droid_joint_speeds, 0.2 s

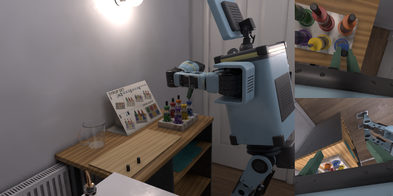R joints 145 93 -119 125 -72 93 129, 312 -394 1095, 2 25 -97, -100 8 0, 110. L joints 101 -4 -87 85 69 -94 -85, 456 -98 1039, 31 3 -95, 13 -99 1, 15. Torso joints 493. Base. Camera -428 1278 1470, 66 -71 -26, -74 -67 -5

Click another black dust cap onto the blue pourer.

[0.00, 0.00, 0.00, 0.00, 0.00, 0.00, 0.00, 0.00, -0.04, 0.00, -0.03, 0.00, -0.04, 0.03, 0.01, 1.00, 0.000, 0.000, 0.000, 0.00]
